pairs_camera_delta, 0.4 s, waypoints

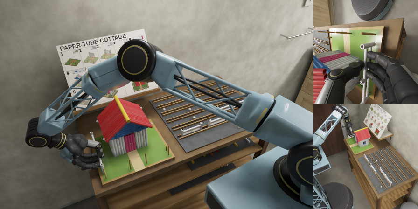R -258 229 1011, 57 47 67, -71 69 12, 3, tips 0 -15 176, 30 11 179, 0 11 178, -30 11 178. Base. Camera 870, -3 -79 -62

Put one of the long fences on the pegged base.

position x=+0 y=+8 z=+6 rotation rx=+0.0 ry=-0.1 rz=+0.0 grip=-3 thumb thumb_x=+0 thumb_y=+14 thumb_z=-6 index index_x=+0 index_y=-8 index_z=-3 middle middle_x=+0 middle_y=-6 middle_z=-2 ring ring_x=+0 ring_y=-7 ring_z=-3 | base forward=+0 left=+0 turn_left=+0.0
